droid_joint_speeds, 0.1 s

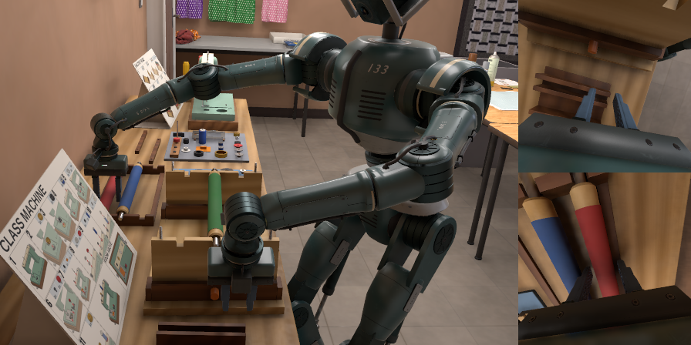R joints 77 40 -107 34 -75 67 -68, 565 -471 25, -1 -2 -100, 87 -49 0, 46. L joints 80 31 -95 59 -77 77 -94, 559 200 83, -13 -23 -97, -87 49 0, 32. Torso joints 393. Base. Camera 1001 857 651, -54 -76 -37, -82 57 5

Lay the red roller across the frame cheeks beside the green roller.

[0.00, 0.00, 0.00, 0.00, 0.00, 0.00, 0.00, 0.58, 0.00, 0.00, 0.00, 0.00, 0.00, 0.00, 0.00, 0.71, 0.000, 0.000, 0.000, 0.00]
